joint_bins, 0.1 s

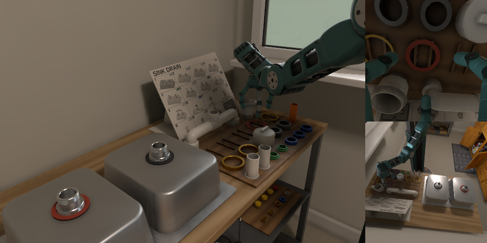R joints 73 48 55 -40 -96 -103, 170 -543 96, 0 1 -100, 92 39 0, 96, tips 0 -57 153, 49 28 153, -49 28 153. Torso joints 612. Base. Camera 431 532 553, 3 -90 -43, -100 -2 -4

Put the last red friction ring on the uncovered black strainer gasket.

129 128 120 128 135 132 167 128 128 128 128 128 128 128 128 128 128 128 128 128
